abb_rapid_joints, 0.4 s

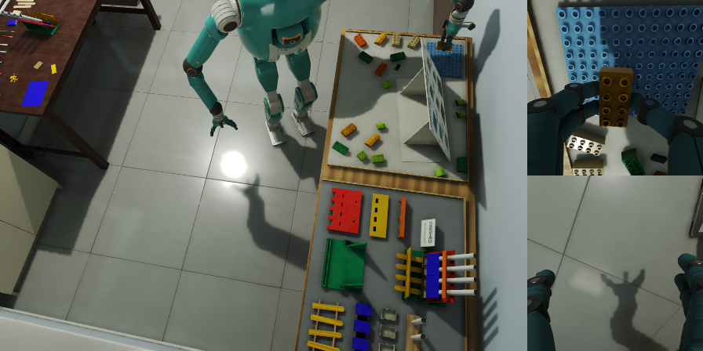R joints 8 44 -59 59 -150 18 132, 73 -418 340, 0 -1 -100, 1 100 -1, 126, tips 0 -75 146, 12 74 147, -12 74 147. L joints 59 112 -71 82 -62 63 -52, 357 652 856, 1 -1 -100, 83 -56 1, 25, tips 0 21 145, 12 -21 146, -12 -21 146. Torso joints 424. Base. Camera 1325 -385 2304, -41 4 -91, 32 94 -10
T_ROB_R: MoveAbsJ [8.2,44.1,-58.7,59.4,-150.1,17.7,131.7], vmax, fine, tool0;
T_ROB_R: g_MoveTo 126.1;
T_ROB_R: Set_thumb [0.0,-74.9,145.6];
T_ROB_R: Set_index [11.5,73.7,146.7];
T_ROB_R: Set_middle [-11.5,73.7,146.7];
T_ROB_L: MoveAbsJ [58.8,112.5,-70.8,82.2,-61.9,62.6,-51.8], vmax, fine, tool0;
T_ROB_L: g_MoveTo 25.0;
T_ROB_L: Set_thumb [0.0,20.9,144.6];
T_ROB_L: Set_index [11.5,-21.2,146.3];
T_ROB_L: Set_middle [-11.5,-21.2,146.4];
Set_torso [424.5];
Set_base [0.0,0.0,0.0];

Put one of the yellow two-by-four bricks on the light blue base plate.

T_ROB_R: MoveAbsJ [8.2,44.1,-58.7,59.4,-150.2,17.7,131.7], vmax, fine, tool0;
T_ROB_R: Set_index [11.5,73.6,146.8];
T_ROB_R: Set_middle [-11.5,73.6,146.8];
T_ROB_L: MoveAbsJ [57.9,108.5,-71.1,72.7,-60.8,64.0,-54.5], vmax, fine, tool0;
T_ROB_L: g_MoveTo 10.0;
T_ROB_L: Set_thumb [0.0,-9.1,129.6];
T_ROB_L: Set_index [11.5,4.0,136.0];
T_ROB_L: Set_middle [-11.5,3.9,136.0];
Set_base [-0.1,0.0,0.0];
